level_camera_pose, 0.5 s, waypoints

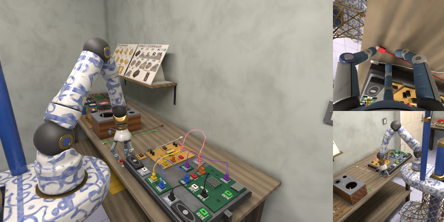R -210 556 871, 6 99 -9, 86 -1 51, 44, tips 0 -39 147, 22 13 148, -22 13 148. Base. Camera 588, 1 33 95, 100 -2 0
R448639468506599491586499551044t500500500i500500500m500500500 B500500500

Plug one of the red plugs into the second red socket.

R448643468507599492586498550026i488493499m512492499
